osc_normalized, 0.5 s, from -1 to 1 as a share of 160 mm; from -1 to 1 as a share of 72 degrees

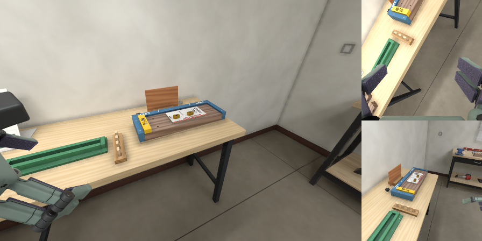R 458 124 300, 61 -21 -76, -70 -59 -40, 120. Base. Camera 241 -27 492, 82 -26 -52, -30 -95 0

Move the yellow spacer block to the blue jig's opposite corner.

[0.000, 0.000, 0.000, 0.000, 0.000, 0.000, -1.00, 0.038, -0.402, 0.026]
